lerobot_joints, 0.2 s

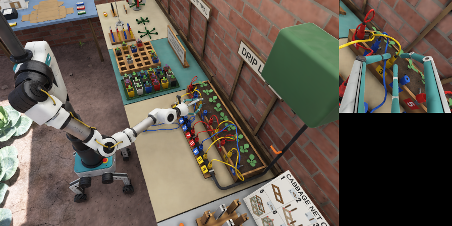R joints 33 17 -48 71 7 -12 112, 817 -6 137, 83 48 -28, 52 -85 10, 34, tips 0 -23 199, 20 12 200, -20 12 199. Torso joints 427. Base. Camera 476 -850 1156, 10 61 -79, 98 -18 -1
{"j1.pos": 32.6, "j2.pos": 16.5, "j3.pos": -47.8, "j4.pos": 71.2, "j5.pos": 6.6, "j6.pos": -12.0, "j7.pos": 112.0, "grip.pos": 19, "thumb_x.pos": 0.0, "thumb_y.pos": -23.2, "thumb_z.pos": 199.3, "index_x.pos": 20.3, "index_y.pos": 12.0, "index_z.pos": 199.5, "middle_x.pos": -20.4, "middle_y.pos": 11.7, "middle_z.pos": 199.3, "t1.pos": 426.7, "forward.pos": 0.0, "left.pos": 0.0, "turn_left.pos": 0.0}

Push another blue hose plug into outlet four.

{"j1.pos": 30.1, "j2.pos": 22.9, "j3.pos": -48.7, "j4.pos": 84.4, "j5.pos": 7.3, "j6.pos": -22.8, "j7.pos": 116.4, "grip.pos": 20, "thumb_x.pos": 0.0, "thumb_y.pos": -23.9, "thumb_z.pos": 199.3, "index_x.pos": 20.6, "index_y.pos": 12.2, "index_z.pos": 199.2, "middle_x.pos": -21.0, "middle_y.pos": 11.8, "middle_z.pos": 199.0, "t1.pos": 426.9, "forward.pos": 0.1, "left.pos": -0.1, "turn_left.pos": 0.0}
